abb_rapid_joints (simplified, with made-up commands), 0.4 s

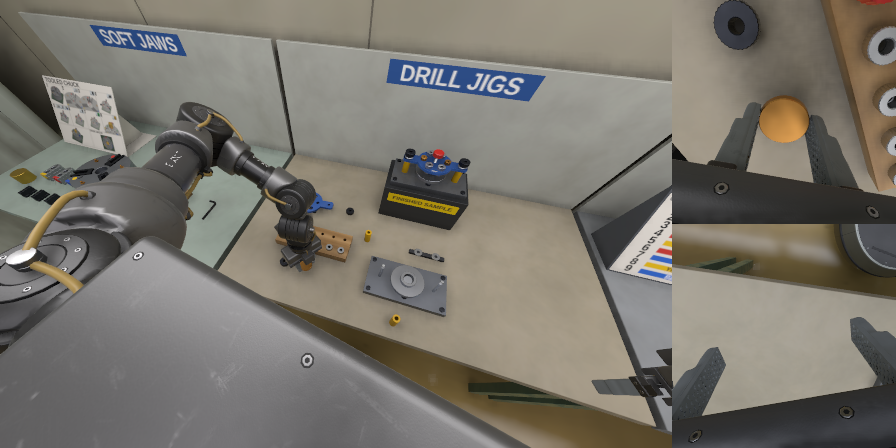R joints 114 72 -122 130 -79 0 115, 361 -440 220, 0 0 -100, -51 86 0, 110. L joints 79 39 -122 121 -59 -26 50, 362 271 38, 0 -1 -100, 90 -44 0, 41. Torso joints 824. Base. Head 27 54. Camera 116 34 710, 52 27 -81, 45 -89 0
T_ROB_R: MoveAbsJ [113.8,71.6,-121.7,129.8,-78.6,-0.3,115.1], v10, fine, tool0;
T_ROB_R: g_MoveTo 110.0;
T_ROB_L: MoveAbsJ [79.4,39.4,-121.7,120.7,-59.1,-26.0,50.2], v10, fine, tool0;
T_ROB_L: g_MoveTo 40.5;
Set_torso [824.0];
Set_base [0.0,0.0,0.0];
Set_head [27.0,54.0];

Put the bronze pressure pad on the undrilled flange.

T_ROB_R: MoveAbsJ [113.8,71.7,-121.7,129.8,-78.6,-0.2,115.1], v10, fine, tool0;
T_ROB_L: MoveAbsJ [86.0,27.4,-117.9,122.7,-65.9,-18.7,66.0], v300, fine, tool0;
T_ROB_L: g_MoveTo 1.0;
